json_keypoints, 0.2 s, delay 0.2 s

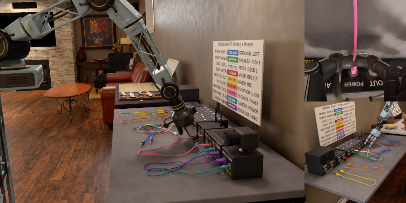R 829 -263 27, 43 5 -90, 10 99 10, 0, tips 0 -11 154, 30 114 166, 0 6 157, -30 116 165. Camera 285 -1398 469, 29 94 -20, 95 -30 -3
{"arm": {"points": [777.7, -268.9, 135.2, 827.9, -273.2, 25.8, 829.9, -253.4, 27.8], "thumb": [0.0, -10.6, 154.4], "index": [30.3, 114.2, 165.9], "middle": [0.0, 5.7, 157.3], "ring": [-30.3, 115.9, 164.6]}}

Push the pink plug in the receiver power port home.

{"arm": {"points": [786.7, -270.4, 139.4, 837.2, -274.9, 30.2, 839.2, -255.1, 32.1], "thumb": [0.0, 4.9, 146.5], "index": [30.3, 107.6, 170.5], "middle": [0.0, -21.1, 139.1], "ring": [-30.3, 108.9, 169.6]}}
